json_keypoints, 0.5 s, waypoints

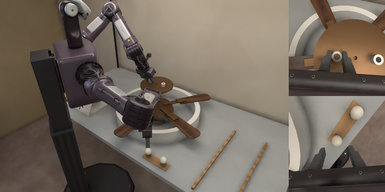R 287 -281 119, 0 0 -100, -43 -90 0, 54. L 475 79 266, 42 27 -87, 53 -85 -1, 24. Base. Camera -54 -1084 944, 33 78 -53, 91 -41 -4
{"right": {"points": [286.9, -281.4, 238.5, 302.8, -247.5, 118.6, 270.7, -314.6, 118.5]}, "left": {"points": [425.0, 46.4, 369.7, 486.7, 60.1, 265.4, 463.6, 97.2, 265.8]}, "base": [0.0, 0.0, 0.000]}

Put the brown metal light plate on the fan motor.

{"right": {"points": [286.6, -280.8, 238.8, 302.5, -247.1, 118.9, 270.4, -314.2, 118.8]}, "left": {"points": [424.4, 44.6, 361.1, 480.4, 67.5, 257.0, 469.8, 84.4, 256.9]}, "base": [-0.1, 0.6, -0.001]}
